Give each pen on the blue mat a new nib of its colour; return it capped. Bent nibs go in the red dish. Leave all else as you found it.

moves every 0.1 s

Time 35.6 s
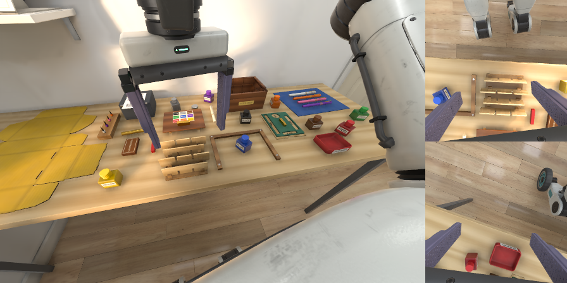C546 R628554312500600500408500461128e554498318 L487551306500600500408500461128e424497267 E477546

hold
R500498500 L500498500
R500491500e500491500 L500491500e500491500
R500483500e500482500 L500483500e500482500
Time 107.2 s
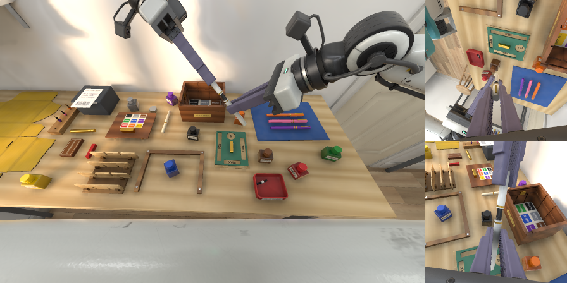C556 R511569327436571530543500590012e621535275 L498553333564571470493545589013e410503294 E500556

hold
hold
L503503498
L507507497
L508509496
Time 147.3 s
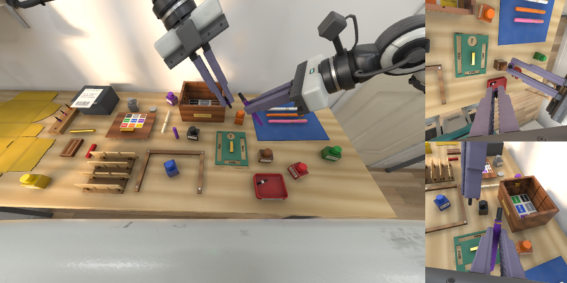C556 R526569327436571530543500591012e628534265 L510559317549584477587454518008e410506296 E500556

R545500500 L533521463511508508500
R544500500 L534520463511508508500
R542500500 L533520464511508509500
R533500500 L533520464512508509500
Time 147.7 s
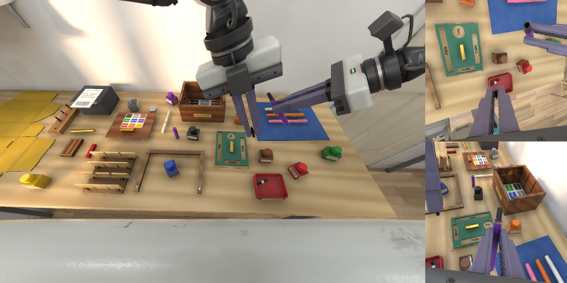C556 R543569327436570530542500591012e634534250 L523566303537592485593463502008e425498297 E500556

R523500501 L533522464512508508500
R511500501 L531525466511508508500
R504500500 L529530470509507507500
L522539477507506505500e547497491
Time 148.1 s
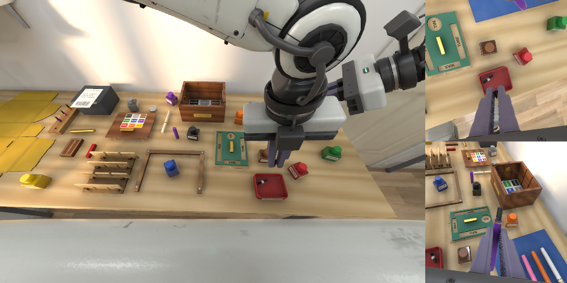C556 R549569327436571530542500591012e635533246 L538580287523597499596477484008e449491293 E500556

L515546484505504503500
L507548492
L502546498
L500538500e510520508
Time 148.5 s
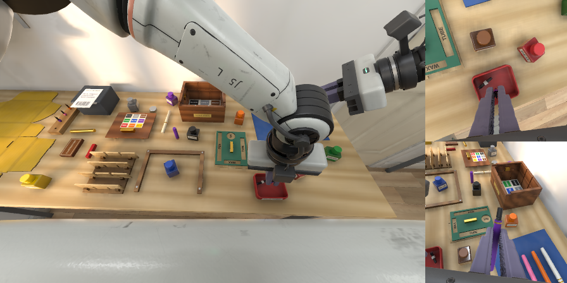C556 R549569327436571530542500591012e635533246 L541600284521598501596480481008e462496293 E500556

L500527500e505521509
L500514500501500500500e502513506
hold
hold
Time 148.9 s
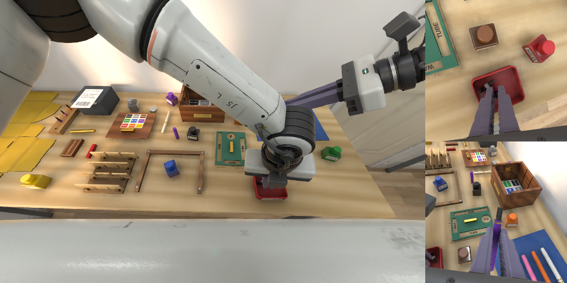C556 R549569327436571530542500591012e635533246 L541606284521598502596480481008e463502295 E500556

hold
L500500500500500500518
hold
hold
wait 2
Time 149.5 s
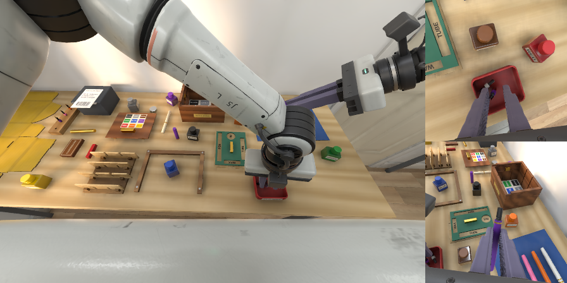C556 R549569327436571530542500591012e635533246 L541606284521598502596480481026e463502295 E500556

hold
L500498500
L500491500
L500482500
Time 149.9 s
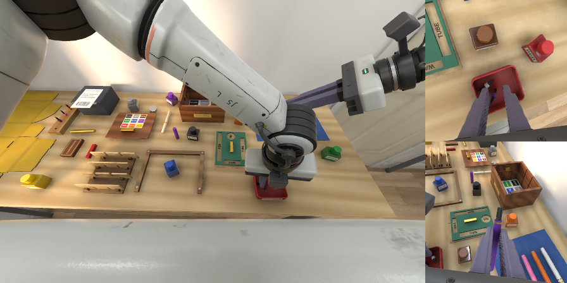C556 R549569327436571530542500591012e635533246 L541605284521598502596480481026e463501295 E500556

L500473501
L499467501
L496459502
L490454505500499501500
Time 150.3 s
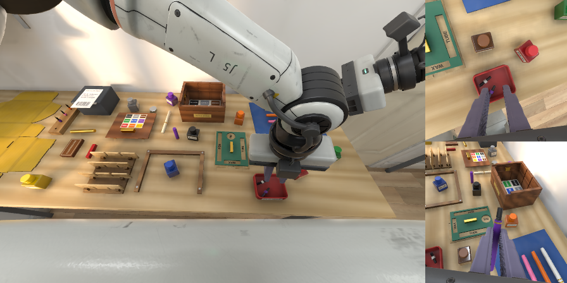C556 R549569327436571530542500591012e635533246 L540593284521598502596480481026e457495294 E500556

L476462512501497502500
L462475519502495503500
L454487523502494504500
L451495524502493504500
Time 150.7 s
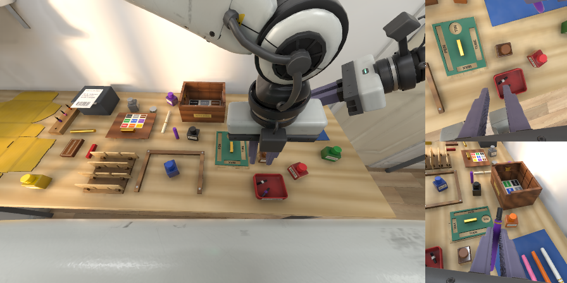C556 R549569327436571530542500591012e635533246 L525578292517598506598484487026e442488292 E500556

L450499524502493504500
L450500524502493505500
L450500524502493505500
L450500524503493505500
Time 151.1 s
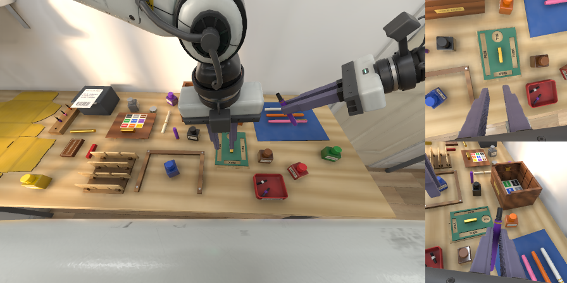C556 R549569327436571530542500591012e635533246 L503577302511599510599490497026e425487290 E500556

L450500523503493504500
L450500523503493504500e466499486
L450500522503494504500e468500485
L449500520504494504500e468502484
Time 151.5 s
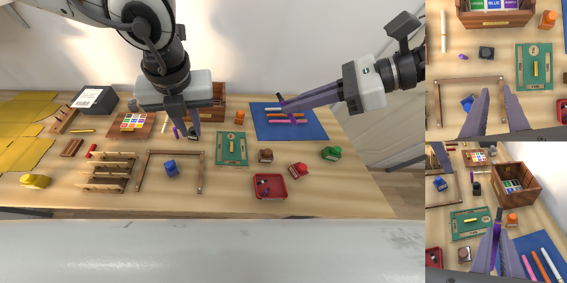C556 R549569327436571530542500591012e635533246 L482577312504599515600495507026e409487285 E500556

L448500520504493504500e468504484
L449499520504493504500e470505483
L449499520503493504500e472507483
L449500520503493504500e473508483
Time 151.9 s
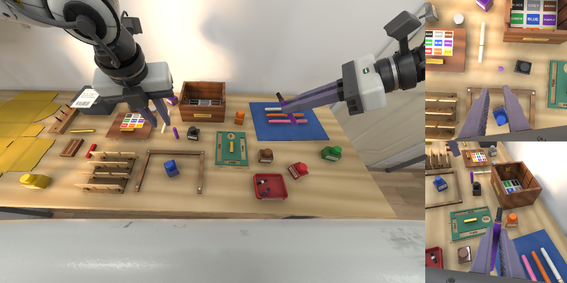C556 R549569327436571530542500591012e635534246 L462577320498598520599498515026e395490277 E500556

L449500520504493504500e473511483
L448499519504493504500e471519485
L448499518504493503500e471523484
L448500517505493503500e472526483
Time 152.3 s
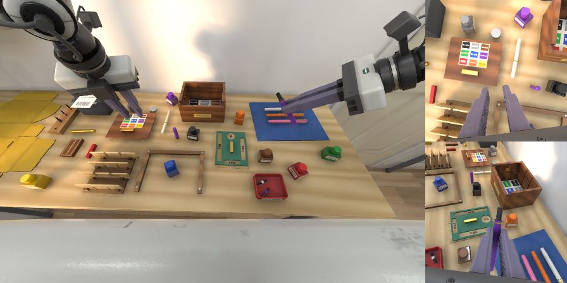C556 R549569327436571530542500591012e635533246 L436577329491596525596502527026e382498269 E500556

L447500516505493504500
L447499515505493503500e479523481
L447499515505493503500e481524482
L447500515505493503500e485519483
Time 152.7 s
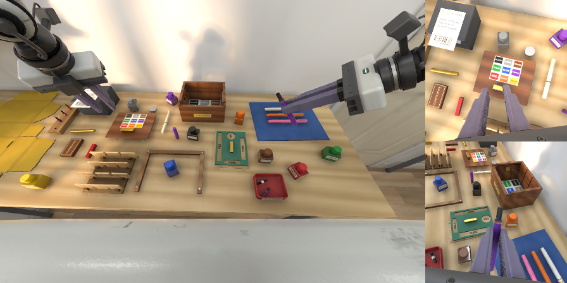C556 R549569327436571530542500591012e635533246 L413577336484594531593504537026e372509261 E500556

L448500515505493503500
L447499515505493503500
L447499514505493503500e490518486
L447499512505493503500
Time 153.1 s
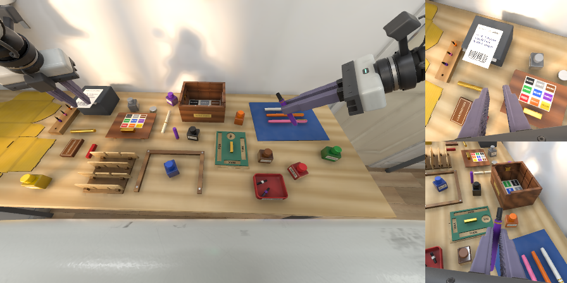C556 R549569327436571530542500591012e635533246 L390577342477591535588504547026e367516254 E500556

L446499511506493503500
L446499511506493503500
L446499510506493503500
L446499510506494502500
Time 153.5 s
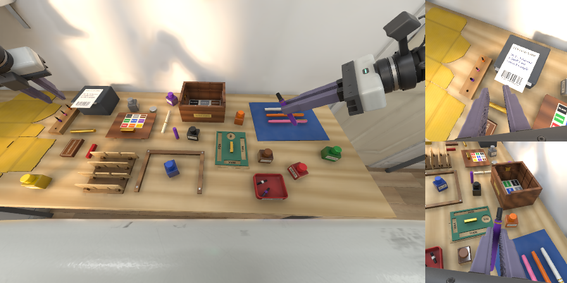C556 R549569327436571530542500591012e635533246 L366576347470587540583503556026e364521248 E500556

L447501509506494502500
L449507509506494503500
L461521508504495502500
L475535505503497501500
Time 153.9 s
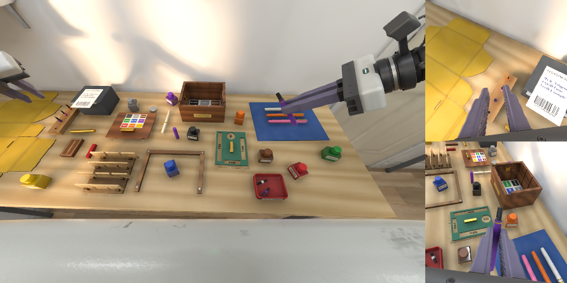C556 R549569327436571530542500591012e635533246 L345580351465583543578500563026e363525247 E500556

L489535502
L498527500501499501500
R500500500 L501515500
hold
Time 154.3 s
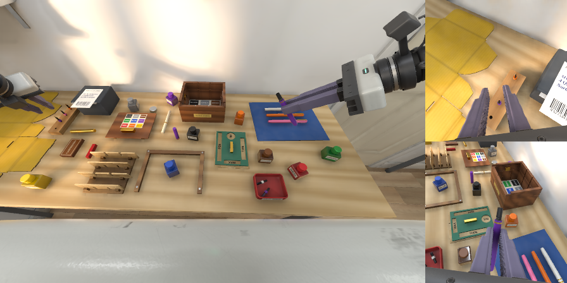C556 R549569327436571530542500591012e635533246 L342592351463582544576500564026e363527247 E500556

hold
hold
L501508500
L502516499
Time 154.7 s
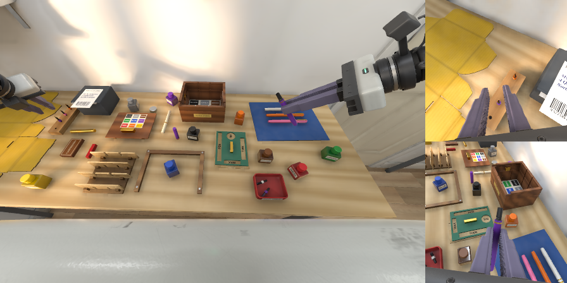C556 R549569327436571530542500591012e635533246 L342593351463582544577500564026e363527247 E500556

L501520499
L501520500
L500519500
L500516499
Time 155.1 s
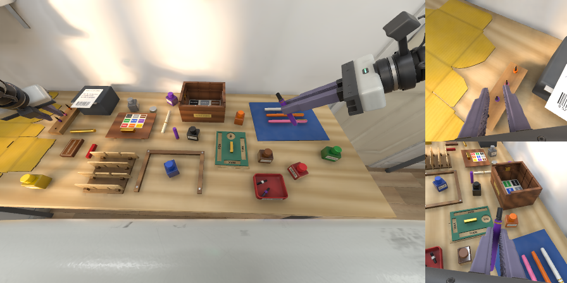C556 R549569327436571530542500591012e635533246 L342602351463582544577500564026e364528249 E500556

L500509500
L500503500
hold
hold
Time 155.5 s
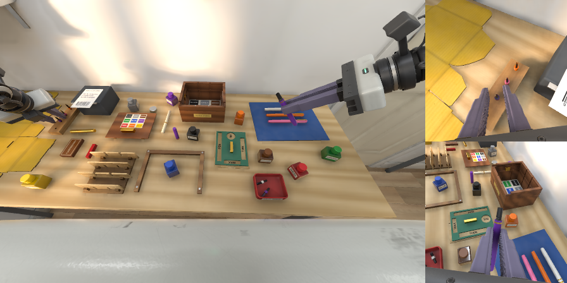C556 R549569327436571530542500591012e635533246 L342605351463582544577500564026e364529249 E500556

L500500500500501500474
hold
hold
hold
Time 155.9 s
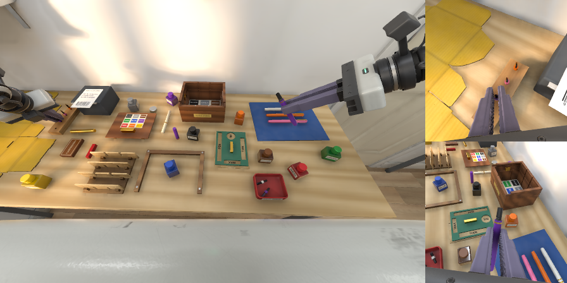C556 R549569327436571530542500591012e635533246 L342605351463582544577500564008e364529249 E500556

hold
L500500500
R495500500 L500495500
R487500500 L500488500
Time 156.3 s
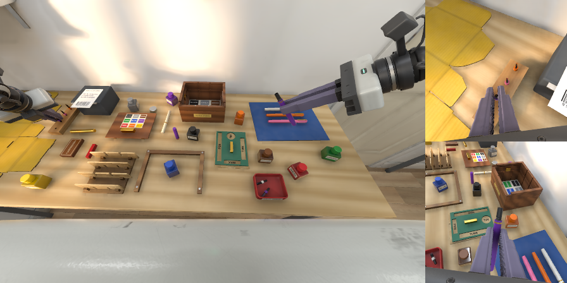C556 R547569327436571530542500591012e635534246 L342603351463582544577500564008e364529249 E500556

R477500500 L500477500
R466500500e493499524 L500467500
R458500500 L503459500500500499500
R455500500 L509453500500501498500
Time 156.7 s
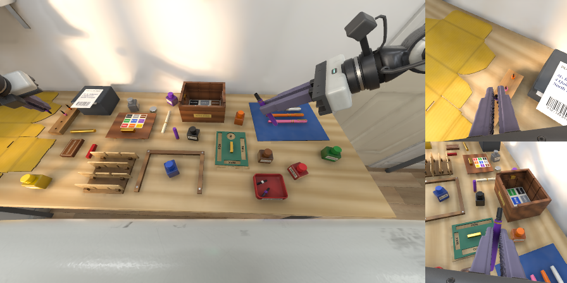C556 R534569327436571530542500591012e632534256 L343590351464582545577499564008e363527246 E500556

R455500499 L521455499500504497500
R456499500 L537463498500508494500
R462499500500499501500 L549474497500510492500
R472500499e487496521 L555482497501511491500
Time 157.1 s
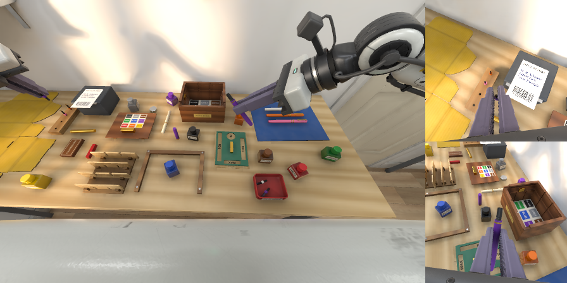C556 R514569327436571529542500591012e624534271 L361573350477584549584491554008e363526244 E500556

R484500500e491496512 L558487497501512491500
R493499500 L558489497501512491500
L559489497501512490500
L559490496501512490500
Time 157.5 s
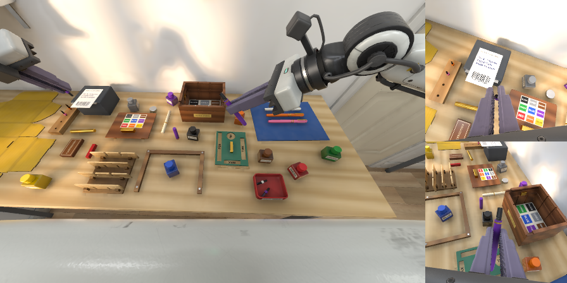C556 R511569327435570529542500591012e621533275 L386568348498585553590479538008e363525243 E500556

L559490496501512490500
L559490495501512490500e502493505
L559489495501512490500
L558488495501512490500
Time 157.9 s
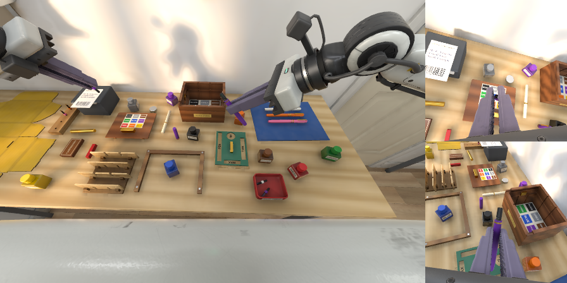C556 R511569327435570529542500591012e621533275 L412563346519583553591465521008e363523246 E500556

L558489495501512490500
L558489495501512491500
L558489495501512491500
L558488495501512490500e507490516
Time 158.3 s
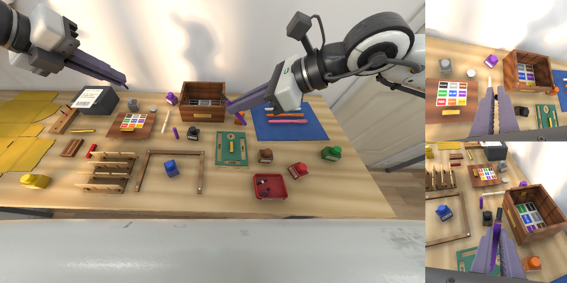C556 R511569327435571529542500591012e621533274 L437558344539578548588453505008e365520252 E500556

L558488494501513490500
L557487494502512490500
L557488494502512490500
L557488494501512490500
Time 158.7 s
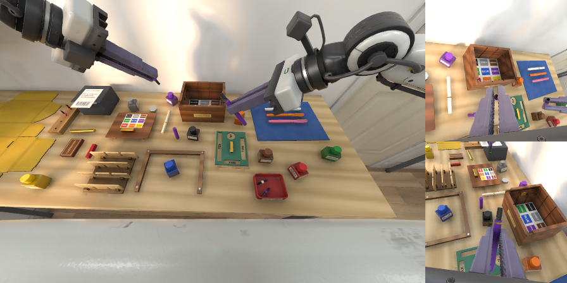C556 R511569327436571529542500591012e622533274 L463553341558570541580441488008e369517260 E500556

L557487494501512491500e514493524
L557487493502512491500e516494525
L556490492502511491500e518497526
L555496491501510491500e519499526
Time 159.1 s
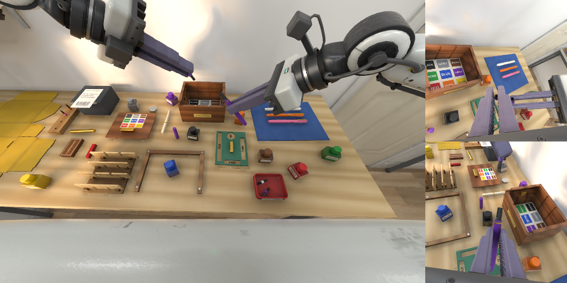C556 R511569327436571529542500591012e622533275 L487548338573561530568432474008e377514272 E500556

L546504491501507493500
L530512491
L516514493500501499500
L507509496
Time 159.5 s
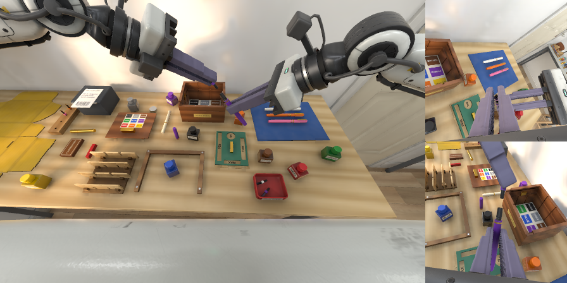C556 R511569327435570529542500591012e622533275 L500552335577557527563429470008e382514279 E500556

L503505498
L502503499
hold
L501501500
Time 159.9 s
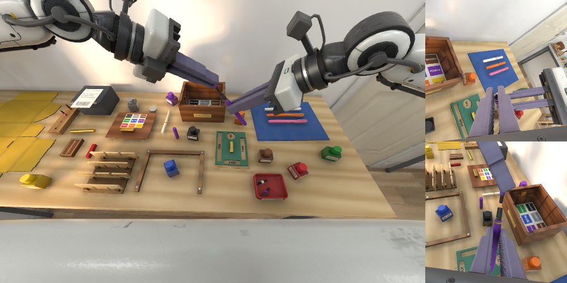C556 R511569327435570529542500591012e622533274 L500553334577557527563429470008e383514279 E500556

hold
hold
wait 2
L501502499
L501503499
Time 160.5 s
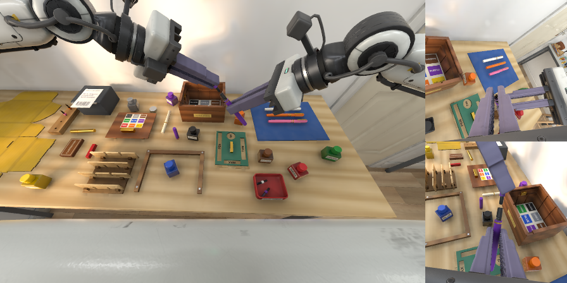C556 R511569327435570529542500591012e622533274 L501554334577557527564429470008e383514280 E500556

L502504499
L502503499
L503503499
L503503498
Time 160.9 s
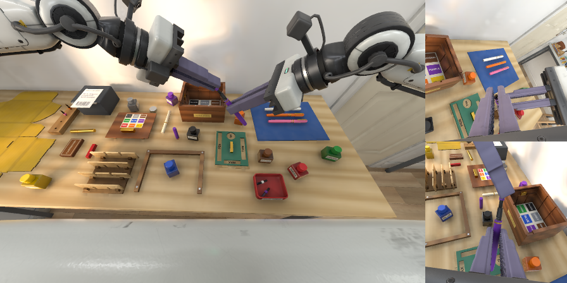C556 R511569327436571529542500591012e622533274 L502555334577558527564429470008e383515280 E500556

L503503498
L503503499
hold
hold
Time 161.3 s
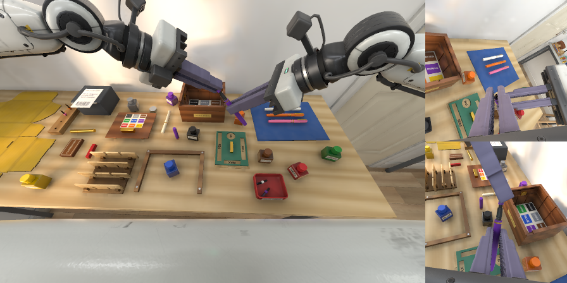C556 R511569327435570529542500591012e621533274 L503556333577558527564429470008e384514281 E500556

hold
L502502499
L504505498
L506507497
L506507496
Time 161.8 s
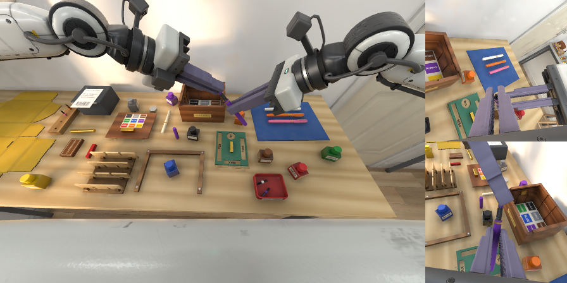C556 R512569327436571529542500591012e622533274 L504558333577557527564429470008e385514281 E500556

L507508495
R497497501501500501500 L508508495
R496495501 L507507495
L505505496
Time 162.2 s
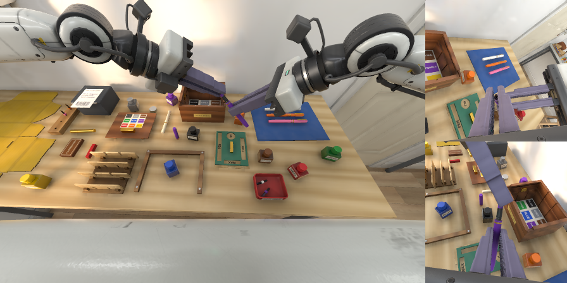C556 R513570326437572529542501591012e622533274 L505559333577557528564429470008e385514282 E500556

L502502497
L499499499
L497496501
L495495502
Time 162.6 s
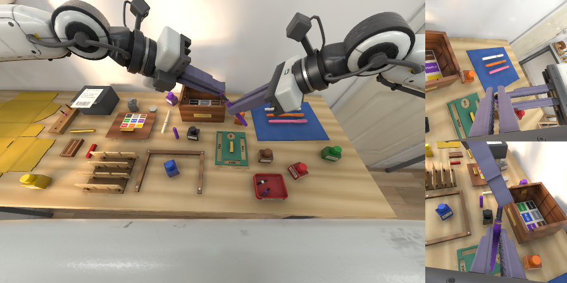C556 R512569327436571529542500591012e622533274 L504558333577557527564429470008e385514281 E500556

L496496501
hold
hold
L499499501500500500521
hold
